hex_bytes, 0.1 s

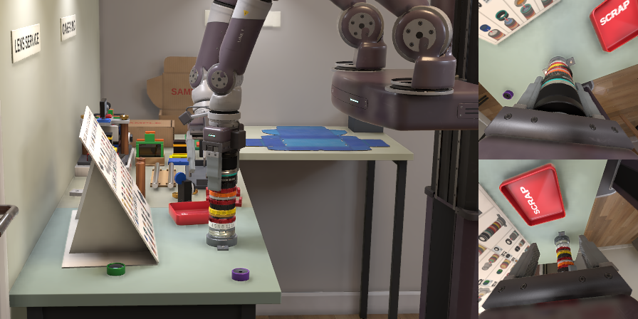R -59 407 1832, 9 87 -48, 98 0 18, 78. L -28 404 1666, -1 100 0, 49 0 87, 59. Base. Camera 542, 0 21 98, 100 -2 0

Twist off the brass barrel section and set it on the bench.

8008008008008008002C78027FC7FB800800800790800800800
